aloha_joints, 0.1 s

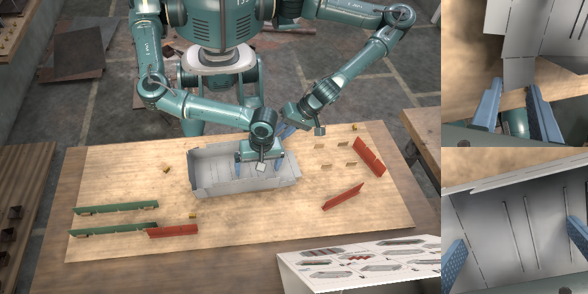R joints 76 -2 -86 68 -105 89 -114, 478 70 49, 2 -1 -100, 5 -100 1, 109. L joints 86 66 -108 122 -80 44 -131, 363 155 58, 3 -56 -83, 4 -82 57, 27. Torso joints 364. Base. Camera 979 -67 833, -60 3 -80, 9 100 -2
[1.503, 1.150, -1.889, 2.128, -1.399, 0.769, -2.295, 0.25, 1.332, -0.029, -1.503, 1.178, -1.836, 1.554, -1.992, 0.99, 0.364, 0.000, 0.000, 0.000]

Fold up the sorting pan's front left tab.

[1.521, 1.142, -1.857, 2.091, -1.329, 0.802, -2.343, 0.23, 1.301, -0.025, -1.519, 1.165, -1.849, 1.518, -1.990, 1.00, 0.363, 0.000, 0.000, 0.000]
